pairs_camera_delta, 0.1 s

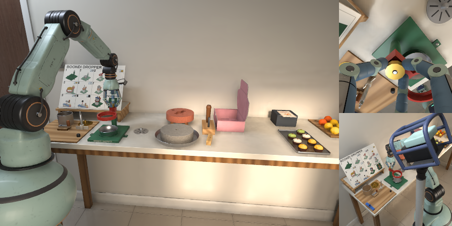R -327 -50 1281, 0 94 33, 17 33 -93, 27, tips 0 -22 146, 17 11 146, -8 21 144. Base. Camera 525, 0 -95 -33

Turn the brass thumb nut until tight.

position x=-4 y=+1 z=+0 rotation rx=-0.3 ry=+6.0 rz=+2.5 grip=-14 thumb thumb_x=+0 thumb_y=+1 thumb_z=-1 index index_x=-5 index_y=+0 index_z=-1 middle middle_x=-1 middle_y=-1 middle_z=+0
